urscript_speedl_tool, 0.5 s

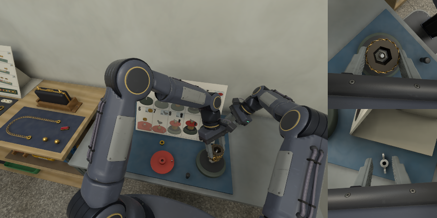R 321 661 475, -49 87 -7, -14 0 99, 34. L 216 593 294, 25 86 -44, -86 0 -50, 54. Base. Camera 729, 0 75 66, 100 0 0

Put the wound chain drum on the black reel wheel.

speedl(in_tool([0.000, 0.000, 0.000, 0.00, 0.00, 0.00]), a=5) # right
rq_move(177) # right
speedl(in_tool([-0.035, 0.000, 0.061, 0.00, 0.00, 0.00]), a=5) # left
rq_move(152) # left
set_base([0.000, 0.000, 0.000])
